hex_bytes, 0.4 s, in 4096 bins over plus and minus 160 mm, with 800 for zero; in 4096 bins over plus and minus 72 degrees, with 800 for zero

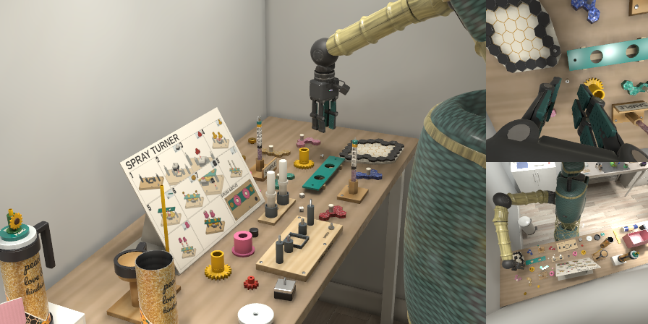R 234 804 2044, 1 100 -1, -78 0 -62, 32. Base. Camera 926, -1 41 91, 100 3 0

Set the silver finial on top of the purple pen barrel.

7EF803B08800800800B63800800800
